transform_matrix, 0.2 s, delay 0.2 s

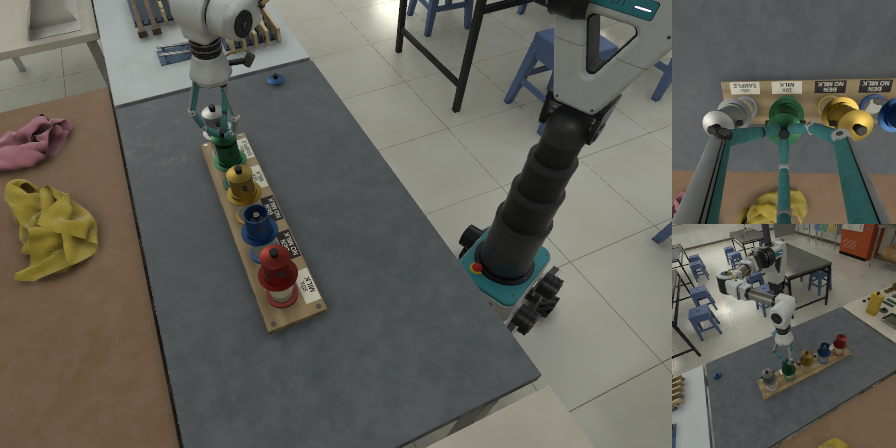R 598 -571 186, 3 -6 -100, 81 59 -1, 12, tips 0 -13 199, 11 6 199, -10 6 199. Base. Camera 998 184 860, -44 -44 -78, -69 73 -2
matrix: -0.586 0.810 0.032 0.598 0.808 0.586 -0.065 -0.571 -0.071 -0.012 -0.997 0.186; gripper: 0.012; thumb: 0.000 -0.013 0.199; index: 0.011 0.006 0.199; middle: -0.010 0.006 0.199
base: 0.000 0.000 0.000

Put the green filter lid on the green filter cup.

matrix: -0.584 0.810 0.040 0.597 0.807 0.586 -0.075 -0.568 -0.084 -0.011 -0.996 0.180; gripper: 0.000; thumb: 0.000 -0.008 0.198; index: 0.005 0.001 0.197; middle: -0.006 0.003 0.197
